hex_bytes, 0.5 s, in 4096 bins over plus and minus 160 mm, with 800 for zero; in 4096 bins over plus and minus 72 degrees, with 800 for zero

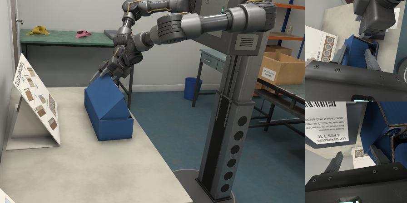R -242 524 1456, -54 73 -41, 59 -2 -81, 80. L -178 466 1384, -60 74 31, 80 52 30, 53. Base. Camera 633, 4 38 92, 99 -11 0

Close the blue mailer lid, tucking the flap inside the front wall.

8008008008008008004597C894085986B80384691F800800800
